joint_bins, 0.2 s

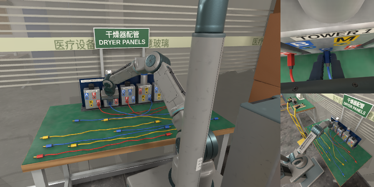R joints 6 50 34 77 -59 42 60, 763 127 49, 49 -8 -87, -15 -99 0, 14. Torso joints 435. Camera -304 373 535, 85 -38 -36, -41 -91 1

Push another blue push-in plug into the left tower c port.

128 130 128 125 129 129 126 0 128
